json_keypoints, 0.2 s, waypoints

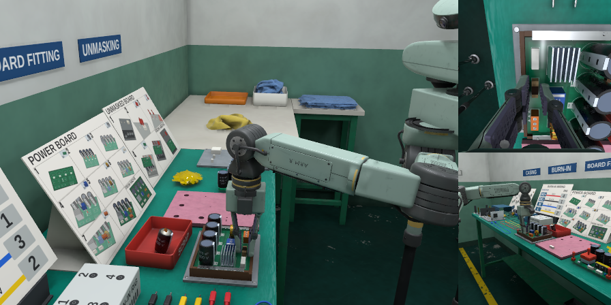R 712 35 47, -1 0 -100, 94 -34 -1, 16. Base. Camera 952 814 543, -24 -92 -32, -97 24 1
{"arm": {"points": [712.8, 34.6, 167.4, 695.0, 40.7, 47.5, 728.8, 28.4, 47.3]}, "base": [0.0, 0.0, 0.000]}

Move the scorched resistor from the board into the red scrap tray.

{"arm": {"points": [712.2, 35.1, 164.9, 702.7, 38.0, 44.8, 721.5, 31.2, 44.9]}, "base": [-0.6, 0.2, 0.000]}
